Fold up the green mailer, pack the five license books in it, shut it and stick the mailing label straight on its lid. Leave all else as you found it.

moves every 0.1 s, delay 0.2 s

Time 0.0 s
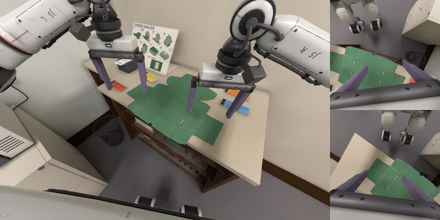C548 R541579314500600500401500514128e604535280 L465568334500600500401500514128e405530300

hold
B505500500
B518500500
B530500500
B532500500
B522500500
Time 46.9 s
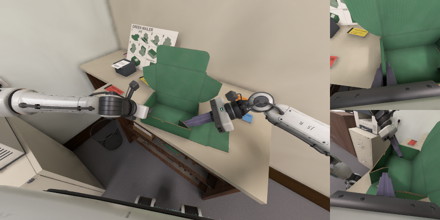C548 R528601320420559511514500599000e627562248 L480609346525574563593500462009e390544290

R549476479500513499525
R547484477500510499500
R543493475499506500540
R536500476499503500540
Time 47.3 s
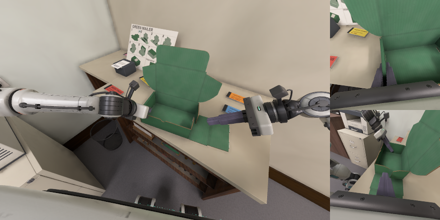C548 R550590312425560527534499594000e638548225 L480609346525574563593500463009e391544290

R531505477500500499540 L499499501
R529507477500499499538 L499492501
R528509478499499500540 L500483500
R525516481499500500525 L501479500
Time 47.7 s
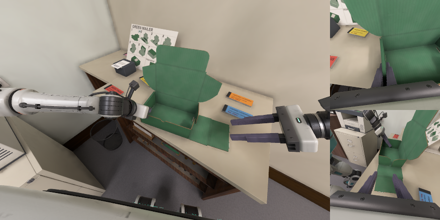C548 R566590301427561530538499593078e639538208 L480609346525574563593500463009e390543290

R521525486499500499500 L501480500
R509540497 L500488500
R498549507
R495534507
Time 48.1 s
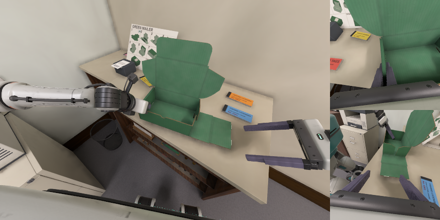C548 R576599294427561530538500593110e638535205 L480601346525574563593501463009e390540290

R498511502
L500499500500500499500
hold
R498500501
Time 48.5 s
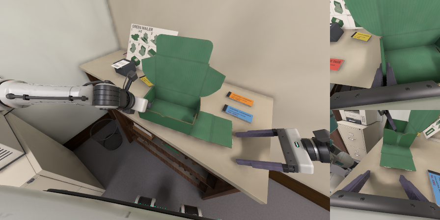C548 R575610296427561529538500593110e639540209 L480600347525574563593501463009e390540290

R483500507501500501500
R467500514
R460499517500500501500
R462496516 L500501500
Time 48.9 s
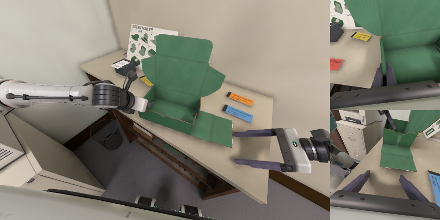C548 R569611298426561530538500593110e639543212 L480600347525574563593500463009e390540290

R466484512499499498500 L505508498
R472471509498498495500 L505516498
R475468508497498493500e498502525 L506519497
R472470508497497493500e496504533 L507518496
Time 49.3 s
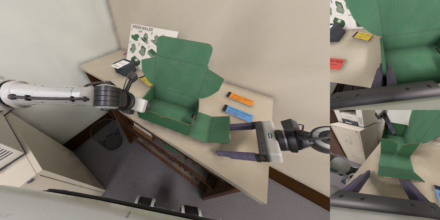C548 R556606305429563530540500592110e638548220 L478603347522574564593504464009e390541290

R475473510497499491500e493503539 L500513499
R475478511496500490500e490502545 L500505500
R475484511496500490500
R475490510496499490500
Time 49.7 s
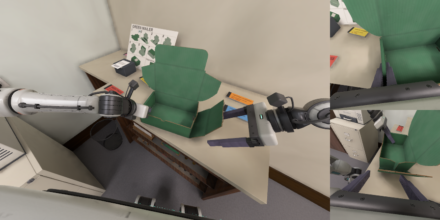C548 R544593308437574526538500592110e635549237 L480609347525574563593499463009e391544290

R477494510496499490500
R480497509496500490500
R482500507496500490500
R483501506495500489500
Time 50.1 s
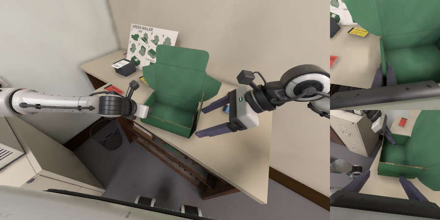C548 R534589313450584520538500593109e626548258 L480609347525574563593500463009e391544290

R485501506494500487500
R485502506494499485500
R487506504493498483500
R489509503492499482500
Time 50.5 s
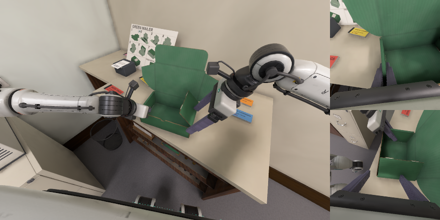C548 R528589316467594513539500592110e612542274 L479609347525574563593500463009e390544290

R490512503493499483500
R492514502494499485503
R494516501494498487500
R496519500494497489495
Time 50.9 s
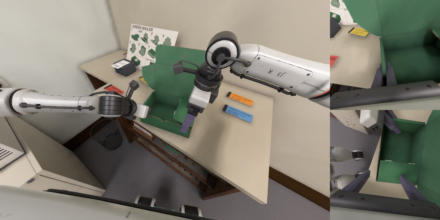C548 R524593317494600503539499592109e594537286 L479609347525574563593500463009e391544290

R500522498495495492500
R502524496496493494492
R503526495497492497500
R505524495498491499490
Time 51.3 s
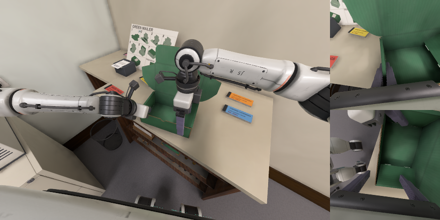C548 R523599317511599498534498594110e583537290 L480609347525574563593500463009e391544290

R511517495498486496500
R515510495498481492486
R517502496498477490500
R519498497499474488493e499479500
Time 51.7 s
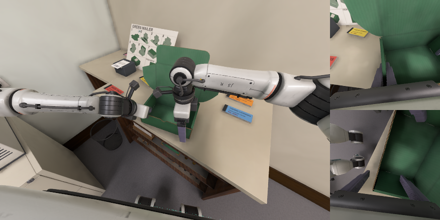C548 R525608315518598499515499599104e583540290 L480609346526574562593500462009e391544290

R520497499501473487500e497474500
R520497501502474487485
R518499504503474487500
R516499507504474487481
